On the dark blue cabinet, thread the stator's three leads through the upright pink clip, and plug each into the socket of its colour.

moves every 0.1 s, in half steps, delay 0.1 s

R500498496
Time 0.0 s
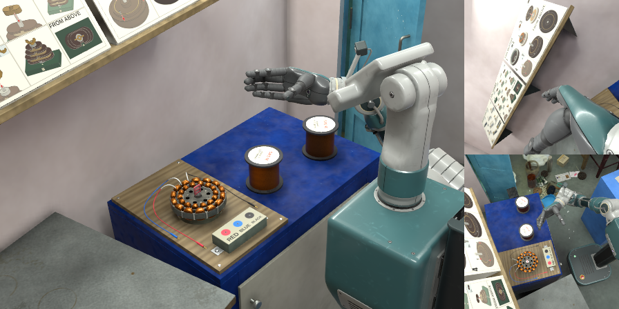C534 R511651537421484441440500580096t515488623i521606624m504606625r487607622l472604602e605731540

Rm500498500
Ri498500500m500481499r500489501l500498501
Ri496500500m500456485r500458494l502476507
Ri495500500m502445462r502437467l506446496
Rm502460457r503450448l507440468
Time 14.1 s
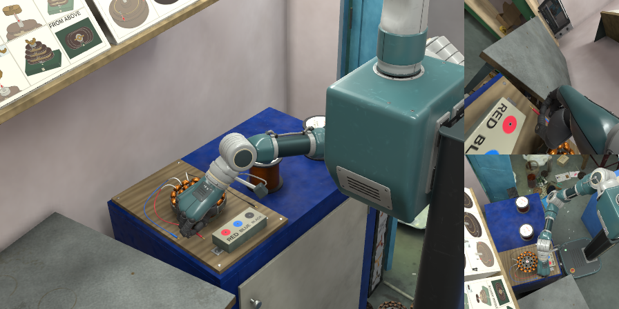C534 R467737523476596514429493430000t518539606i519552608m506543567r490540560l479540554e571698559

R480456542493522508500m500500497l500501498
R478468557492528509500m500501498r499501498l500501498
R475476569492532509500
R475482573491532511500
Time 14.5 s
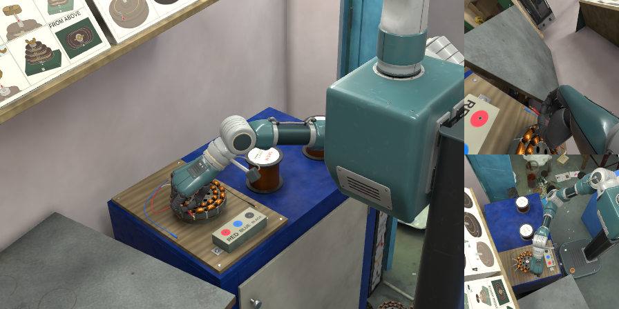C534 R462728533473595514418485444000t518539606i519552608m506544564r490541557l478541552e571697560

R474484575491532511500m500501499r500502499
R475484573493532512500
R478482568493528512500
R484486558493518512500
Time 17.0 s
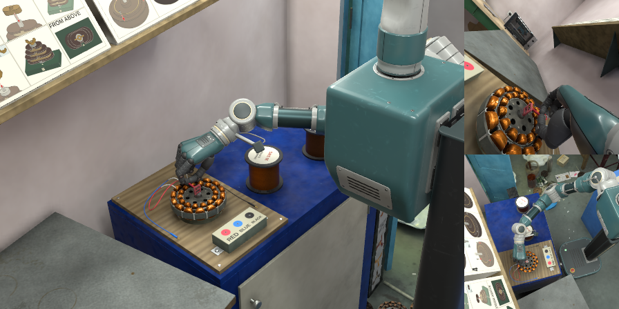C534 R462728556457589487432458440000t518539606i519552608m506544565r490542558l478541553e577693567

R508498491
hold
R500500496
hold
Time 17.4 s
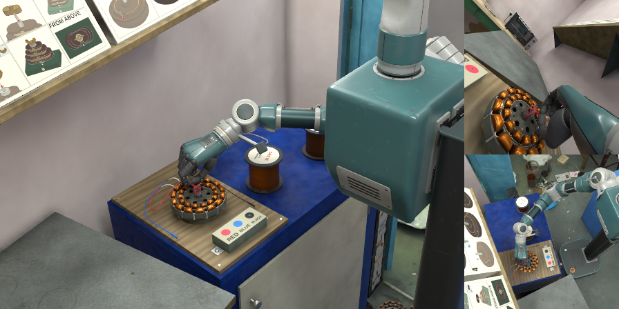C534 R464728555457589487432458440000t518539606i519552608m506544565r490542558l478541553e579693567

hold
R505500491500496500500
R511500486498494499500
R513498482499492497500
R511498481501492498500
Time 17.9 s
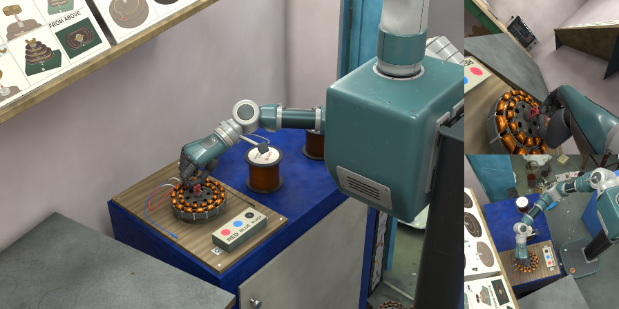C534 R465729553458589485433458438000t518539606i519552608m506544565r490542558l478541553e579693566

Rt500501499i500499499m500500502r500500501l501499501
Rt500497500i499505500m500500506r500499504l500500503
Rt500494501i498509500r500497505l500499504
R503500495t501493501i499509500r500499506
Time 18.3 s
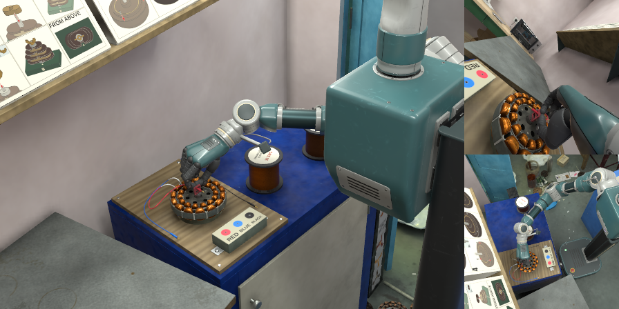C534 R466728552459590484435459436000t517538606i519554608m506544569r490541560l478541555e579693567

Rt500494501i499506500m500500502
Rt501496500i500502500m500500502r500501503l500500502
Rt501497500m500500502
Ri500499500m500500502r500500501
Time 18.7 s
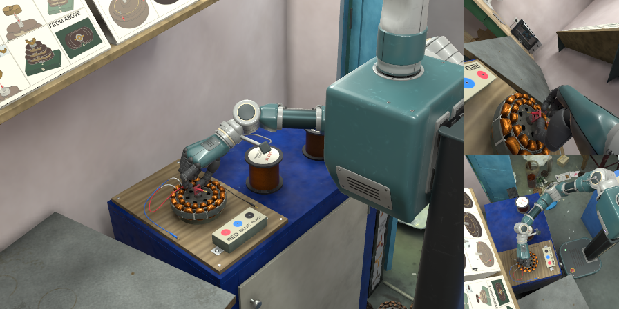C534 R466729552459590484435459436006t517532607i518562608m506544572r490540565l478540558e580693567

Rt502499500m500500502
Rl501499501
Rt501501500
Rt501501499
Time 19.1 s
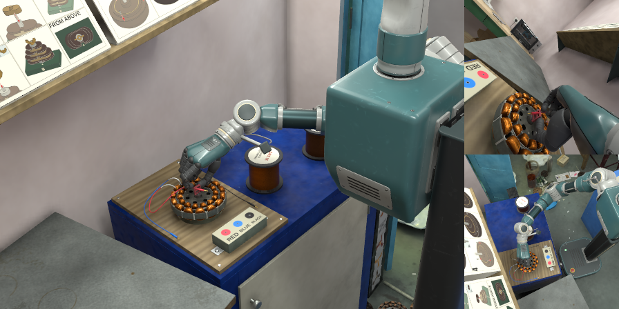C534 R467729552459590484435459436007t518531607i518561608m506544574r490540566l479540559e580693567

hold
Rt501502499
hold
R501492498
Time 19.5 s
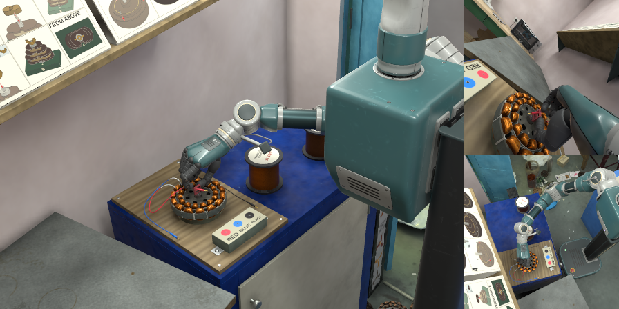C534 R467729552459590484435459436006t518532606i518561608m506544574r490540566l479539559e580693567

R503480502t501502500
R508476502494496494500
R510484499489490487500
R509494493483486481500t500501500
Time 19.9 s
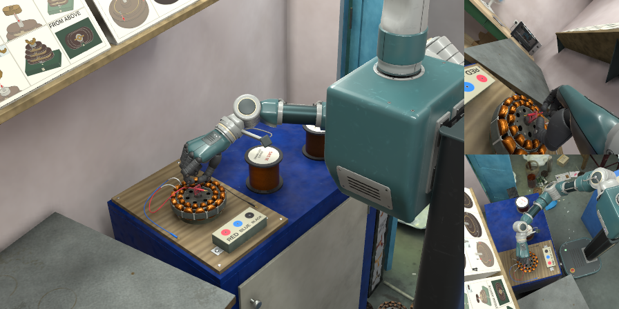C534 R468725552462590481435459436004t518533606i518561608m506544574r490540566l479539559e580692568

R508500491479484476500t499500500
R509500489478482475500t499499500
R510500487478482475500
R508500491483486481500
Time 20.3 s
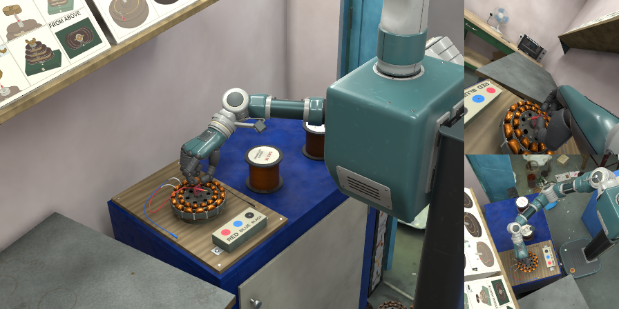C534 R470725550481591463436460434004t518533606i518561608m506544574r490540566l479539559e572689569

hold
hold
R500500496
hold
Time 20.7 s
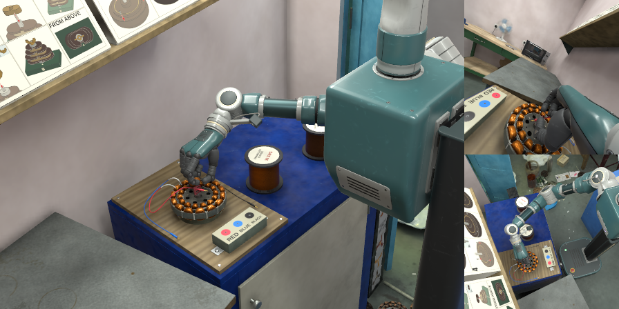C534 R471725550488590458436460434005t518533606i518561608m506544574r490540566l479539559e568688569

hold
R500510496501500498500
R499518495
R497520493
R497516493
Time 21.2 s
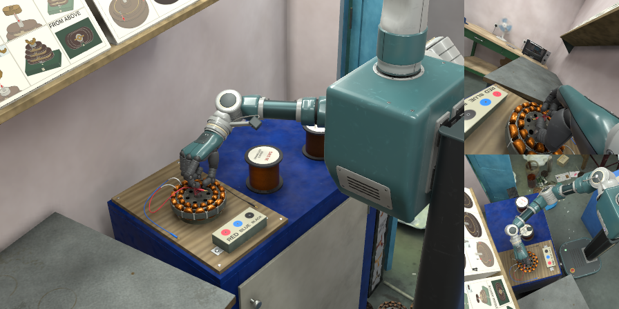C534 R471727549489590458436461434005t518533606i518561608m506544574r490540566l479539559e567688569

R499510495
hold
Rt500502500i500497500
Rt500504500i501495500
